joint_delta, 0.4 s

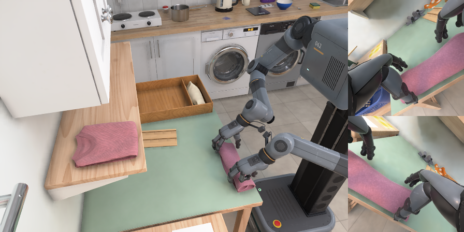R joints 24 31 -68 110 -6 -76 80, 472 -4 861, 5 4 -100, 100 1 5, 88, tips 17 -5 124, 28 99 125, 6 100 125, -13 40 67. L joints -5 37 -39 121 -5 -64 55, 464 162 862, 4 -4 -100, -100 -2 -4, 84, tips 17 4 124, 28 -97 125, 6 -97 125, -13 -40 67. Torso joints 739. Base. Camera 803 715 1699, -10 -76 -64, -98 17 -5

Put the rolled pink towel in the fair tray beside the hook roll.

R492495491474484523511501t500500500i500500500m500500500r500500499 L498498489472485528513496t500496501i500500500m500501500r500500499 T499 B500500500
